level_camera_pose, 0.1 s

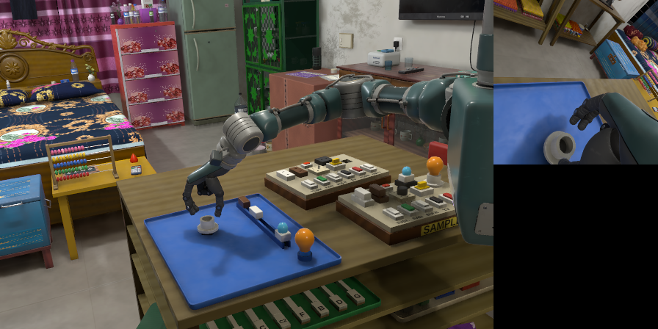R -126 463 1006, 0 100 1, -92 0 39, 48, tips 15 15 124, 24 78 125, 6 78 125, -10 40 66, -21 39 59. Base. Camera 528, -2 33 94, 100 6 0
R468616502500600501408500539048t500500500i500500500m500500500r500500500l500500500 B500500500

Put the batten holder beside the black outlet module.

R469620502500600501408500539049i500501500l500499499
